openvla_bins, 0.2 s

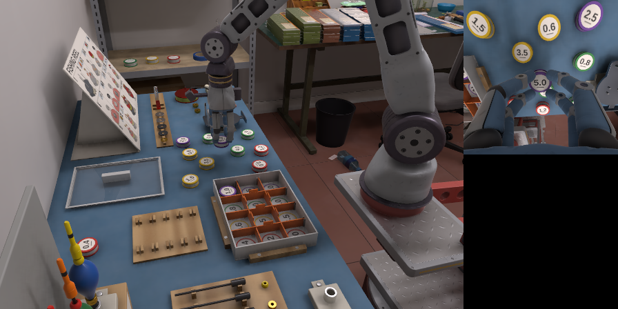R -28 -53 1025, 0 84 54, -17 -53 83, 16, tips 19 -15 146, 18 17 146, -18 15 147, -18 -17 147. Camera 583, 0 -84 -54

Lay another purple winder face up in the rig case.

150 142 104 128 125 127 1 128 128 128 128 128 128 128 128 128 128 128 128
